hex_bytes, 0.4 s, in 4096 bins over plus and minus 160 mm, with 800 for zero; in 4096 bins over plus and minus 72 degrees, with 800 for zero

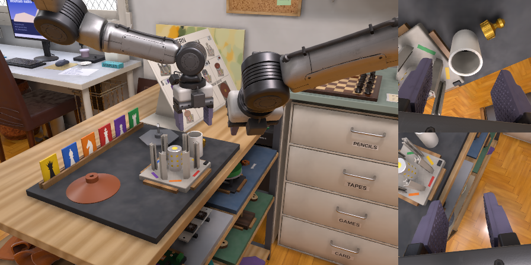R 92 305 673, -6 74 67, 100 0 9, 44. L -22 392 888, 0 100 0, 93 0 36, 70. Base. Camera 513, -1 43 90, 100 2 0

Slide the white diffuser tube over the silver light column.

80080080080080080088F80880589A800800800673800800800
